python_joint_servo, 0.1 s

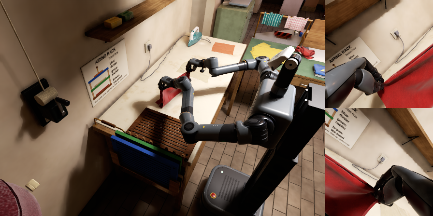R joints 23 79 -33 119 17 -57 77, 633 -341 1012, 41 -10 -90, 88 -22 43, 0, tips 18 38 122, 24 53 124, 6 48 125, -13 47 121. L joints 66 30 -66 90 14 -61 72, 702 -66 1009, 41 -10 -91, -88 21 -42, 0, tips 16 -39 124, 24 -52 125, 6 -51 125, -13 -47 121. Torso joints 630. Base. Camera 169 935 1885, 35 -64 -69, -88 -48 0
right.servo_j([0.402, 1.386, -0.573, 2.082, 0.304, -0.992, 1.345])
right.gripper.move(0.000)
right.move_thumb(0.018, 0.038, 0.122)
right.move_index(0.024, 0.053, 0.124)
right.move_middle(0.006, 0.048, 0.125)
right.move_ring(-0.013, 0.047, 0.121)
left.servo_j([1.147, 0.526, -1.150, 1.573, 0.252, -1.061, 1.253])
left.gripper.move(0.000)
left.move_thumb(0.016, -0.039, 0.124)
left.move_index(0.024, -0.052, 0.125)
left.move_middle(0.006, -0.051, 0.125)
left.move_ring(-0.013, -0.047, 0.121)
torso.move(0.630)
base.move(0.000, 0.000, 0.000)

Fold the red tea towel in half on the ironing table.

right.servo_j([0.354, 1.398, -0.564, 2.118, 0.283, -1.003, 1.375])
right.move_thumb(0.020, 0.059, 0.112)
right.move_index(0.023, 0.039, 0.118)
right.move_middle(0.006, 0.040, 0.120)
left.servo_j([1.115, 0.539, -1.156, 1.615, 0.227, -1.078, 1.269])
left.move_thumb(0.020, -0.070, 0.109)
left.move_index(0.022, -0.034, 0.116)
left.move_middle(0.006, -0.041, 0.120)
